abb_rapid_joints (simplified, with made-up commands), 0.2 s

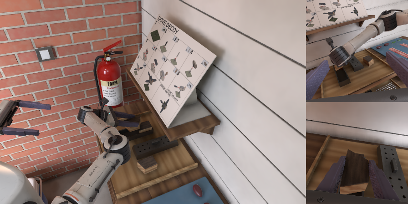R joints 83 8 -99 68 -150 98 109, 675 -183 118, 60 -63 -50, -72 -69 0, 51. L joints 15 36 6 136 -86 67 -23, 397 89 296, 37 -91 -17, -93 -37 -4, 128. Torso joints 362. Camera -29 -520 901, 72 24 -64, 33 -94 2
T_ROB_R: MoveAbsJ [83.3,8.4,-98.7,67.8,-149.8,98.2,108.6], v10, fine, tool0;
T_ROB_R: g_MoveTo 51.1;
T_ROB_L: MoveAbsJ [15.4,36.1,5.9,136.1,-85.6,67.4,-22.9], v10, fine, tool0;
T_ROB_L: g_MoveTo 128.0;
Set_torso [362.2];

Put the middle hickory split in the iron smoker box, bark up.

T_ROB_R: MoveAbsJ [83.9,6.7,-100.8,65.8,-147.8,97.5,110.1], v50, fine, tool0;
T_ROB_R: g_MoveTo 43.1;
T_ROB_L: MoveAbsJ [15.6,36.2,5.9,136.1,-85.5,67.4,-22.8], v10, fine, tool0;
Set_torso [360.9];
